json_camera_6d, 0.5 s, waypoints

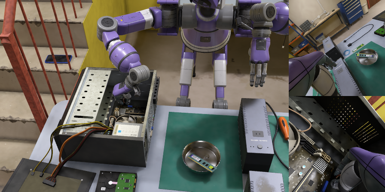R -95 31 1657, 16 59 80, -98 -2 21, 3, tips 15 34 124, 16 59 126, 7 45 63, -10 42 56. L 405 -87 1317, 7 71 70, 15 -70 70, 96, tips 15 12 123, 21 -106 124, 4 -106 125, -13 -107 122. Camera 1194, -7 -71 -70
{"right": {"position": [-0.095, 0.031, 1.657], "rotation": [-0.137, 0.810, -0.570, -0.978, -0.021, 0.206], "gripper": 0.003, "thumb": [0.015, 0.034, 0.124], "index": [0.016, 0.059, 0.126], "middle": [0.007, 0.045, 0.063], "ring": [-0.010, 0.042, 0.056]}, "left": {"position": [0.405, -0.087, 1.317], "rotation": [-0.987, -0.054, 0.152, 0.146, -0.700, 0.699], "gripper": 0.096, "thumb": [0.015, 0.012, 0.123], "index": [0.021, -0.106, 0.124], "middle": [0.004, -0.106, 0.125], "ring": [-0.013, -0.107, 0.122]}}

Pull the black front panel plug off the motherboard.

{"right": {"position": [-0.094, 0.031, 1.658], "rotation": [-0.137, 0.810, -0.570, -0.978, -0.020, 0.206], "gripper": 0.008, "thumb": [0.015, 0.031, 0.124], "index": [0.015, 0.063, 0.126], "middle": [0.007, 0.045, 0.063], "ring": [-0.010, 0.042, 0.056]}, "left": {"position": [0.405, -0.087, 1.317], "rotation": [-0.987, -0.054, 0.152, 0.146, -0.700, 0.699], "gripper": 0.096, "thumb": [0.015, 0.012, 0.123], "index": [0.021, -0.106, 0.124], "middle": [0.004, -0.106, 0.125], "ring": [-0.013, -0.107, 0.122]}}
